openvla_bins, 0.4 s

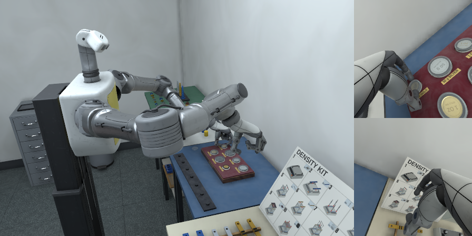R 256 125 1061, 7 91 40, 100 -4 -6, 30, tips 14 19 122, 16 83 123, 7 47 80, -11 43 71. L 260 151 1625, 12 91 40, -99 15 -5, 13, tips 16 -31 122, 18 -72 124, 7 -49 68, -11 -47 60. Base. Camera 851, -6 -91 -40

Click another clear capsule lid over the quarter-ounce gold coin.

128 128 128 128 128 128 75 128 128 128 128 128 128 128 128 128 128 128 128 128 137 132 128 128 128 0 128 128 128 128 128 128 128 128 128 128 128 128 128 128 128
